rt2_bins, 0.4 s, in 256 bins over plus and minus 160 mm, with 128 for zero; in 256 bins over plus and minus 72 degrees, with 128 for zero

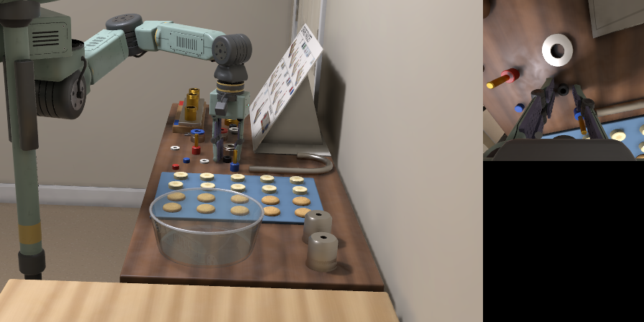R 587 -150 22, 0 0 -100, 61 -79 0, 33. Base. Camera -377 -1419 558, 59 74 -33, 79 -61 5

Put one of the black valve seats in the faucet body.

0 128 128 128 128 128 128 228 128 128 128
